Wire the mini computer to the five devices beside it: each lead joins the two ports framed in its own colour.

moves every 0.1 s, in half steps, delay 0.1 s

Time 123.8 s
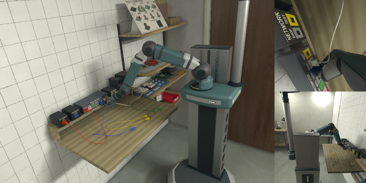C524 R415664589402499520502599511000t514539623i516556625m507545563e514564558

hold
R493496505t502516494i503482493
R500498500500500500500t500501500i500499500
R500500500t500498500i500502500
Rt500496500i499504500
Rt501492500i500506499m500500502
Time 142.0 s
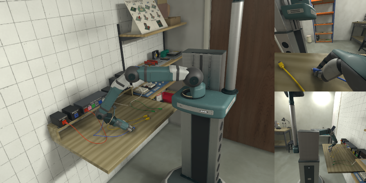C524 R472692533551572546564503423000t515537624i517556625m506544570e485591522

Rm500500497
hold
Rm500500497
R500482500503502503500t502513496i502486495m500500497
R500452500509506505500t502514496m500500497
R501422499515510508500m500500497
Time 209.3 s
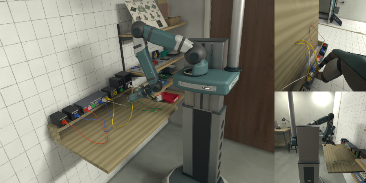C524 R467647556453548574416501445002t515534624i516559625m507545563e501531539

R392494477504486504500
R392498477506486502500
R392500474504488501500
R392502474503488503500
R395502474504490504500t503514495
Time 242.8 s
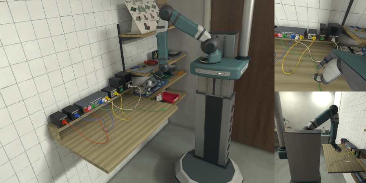C524 R505654590467587463446515583011t515529624i515565625m507543574e546517586

R563544508527474494500
R558558504525474493500
R554572500524474494500
R548578497521476494500
R542574497518480495500
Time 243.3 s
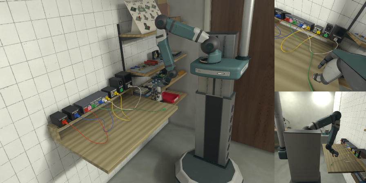C524 R521671591480595478428501569011t515529624i515565625m507543574e537535593

R535562496515484495500
R527548497513486498500
R515528498507492498500
hold
hold
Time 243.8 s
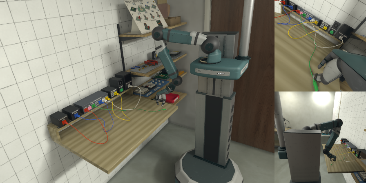C524 R527681591484598485421497561011t515529624i515565625m507543574e533548595

hold
R513508503501500499500
R526516507505500497500
R532524507505500497500
R529532507505500497500
R517534505
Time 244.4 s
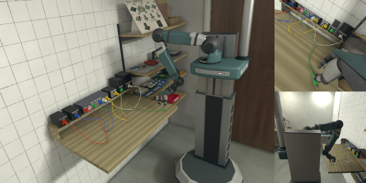C524 R532685592486598487421496561011t515529624i515565625m507543574e533555599

R507530501501500499500
R501526501
R501520501
R500510500
hold
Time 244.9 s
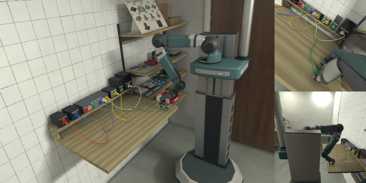C524 R534692593487598488421497561010t516529624i515565625m507543574e532561600

R500504500t499504500i500496500
Rt500504500
Ri500495500
Rt499505500i500495500
Ri500495500
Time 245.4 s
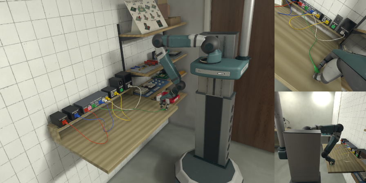C524 R534692593487598488421497561007t516530625i515561625m507543574e532561600

Rt499506500i500495500
Rt500507499i501494500
Rt499504499i500498500
Rt500507498i501495498
Rt500511496i502491496m500500497
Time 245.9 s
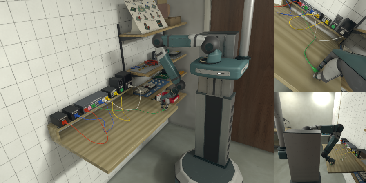C524 R534692593487598488421497561003t516532625i516556626m507543574e532561600

Rt500514496i502490496
Rm500500497
Rm500500497
Rm500500497
Rm500500497
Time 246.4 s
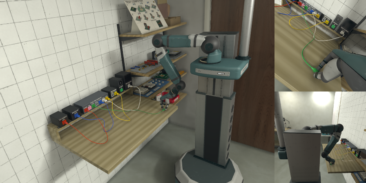C524 R534692593487598488421497561001t516533625i517555625m507544569e532561600

hold
Rt501512496m500500497
R497504500503496500500t501511497i501492497m500500497
R496504499507486495500t501510498i501493498m500500497
R494502498514478491500t501509498i501494498m500501498
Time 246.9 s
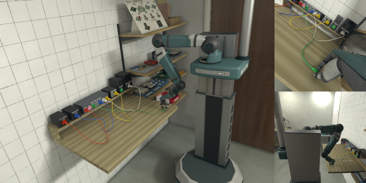C524 R534692593489599490418497558001t516533625i516555625m507544565e532561599

R494502498516474491500t500508498
R494502498518472489500
R496500496518470489500t500507498i501494498m500500501
R497500495519468490500i500494498
R498502496521468492500
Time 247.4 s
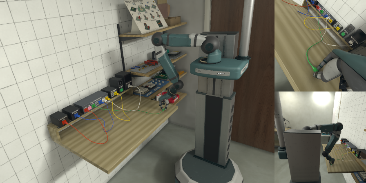C524 R533692592500600506405498531001t517534625i516556626m507545565e531558596

R498502496519470493500t499505498i500495498m500500501
R498502496521470494500t499505498i501494498
R500502497521470497500
R501502496521470497500t499505499
R502502494523470499500m500500501
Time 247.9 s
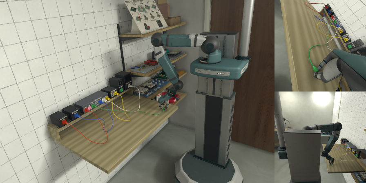C524 R533692592500597526400499503001t517534624i516556626m507545565e530558594

R502502494524470500500
R502504494523472501500
R501504496524472503500
R503504497524474503500
R503504497524474506500
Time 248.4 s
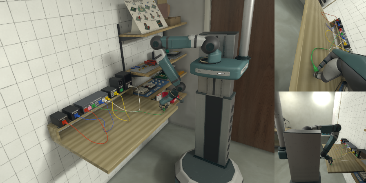C524 R533692592490590543402499480001t516534624i516556626m507545566e529564591

R504506496526474507500
R504506496527476508500
R504506496526478510500
R503506497528478511500
R503506497525482511500
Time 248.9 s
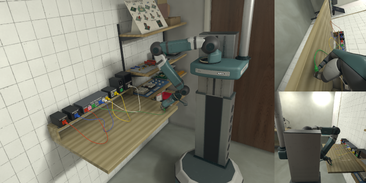C524 R534692592473575560409500459001t516534624i516556626m507545566e528575588

R503504497520486510500
R503504497515490508500
hold
hold
hold
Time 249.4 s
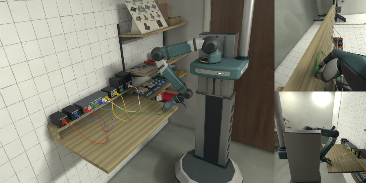C524 R534693591464567565412500452001t515534624i516556626m507545566e528581587

R482474505503498497500t501509497i502489496
R462444512504498496500t502514496i503485494m500500499
R450424517504496493500t501510497i502489496m500500498
R445414520505496491500t501506499i501493498
R442410523507496493500
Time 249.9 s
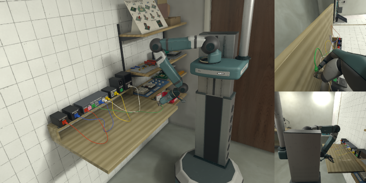C524 R523675595466566567414507449001t515534625i517556625m507545564e528558587

R442410523507496493500
R438412525507496493500t501507498
R432418528508494491500t501508497
R427426534508494488500
R422434537509492487500t501507498
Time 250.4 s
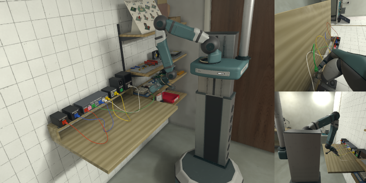C524 R504653603468564570418518446001t516534624i517556626m507545564e539525585

R415446545512490484500
R411462549513490482500t502508498i501492497
R410478554512488481500t502510497i501490496m500500499
R408492555511488478500t502512497i501489496
R407504557511486478500t502513496i502488496
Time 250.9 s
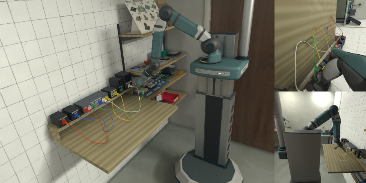C524 R480646618471562573429538441001t516534625i516555625m507545564e545518586

R411518555511484478500t502515495i502487495
R424542547511482478500i502486494
R439564539510484482500
R455570530508486485500
R466562523505490488500
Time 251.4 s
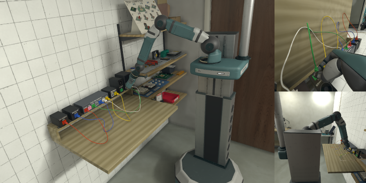C524 R463660629471560575447555436000t516534624i516555625m507545563e537535592

R471538520504494493500
R473514519503496497500
R481502512501498499500t502513496i502489496m500501499
R489500506t501508498i501493498
Rt502507498i501494498
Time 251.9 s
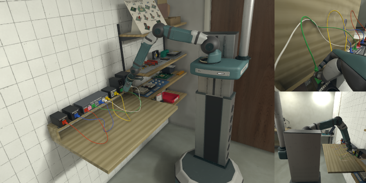C524 R458663633471560575450557435001t516534624i516555625m507545563e534543594

Rm500499501
hold
Rt501507498
R499500499500500497500
R492498501498498490500
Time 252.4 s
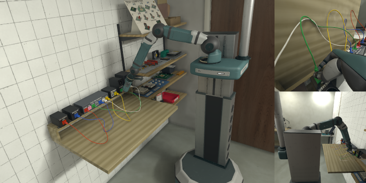C524 R458663633472560575450557435001t516534625i516555625m507545564e534543594

R484498500496496483500
R486498501496498486500
R492500503
R492500506
R491498508
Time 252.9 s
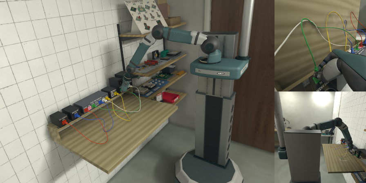C524 R455663634476564573456560433001t516534625i516555625m507545564e533546594

R493498507m500500501
R496498504
R497498503
hold
hold
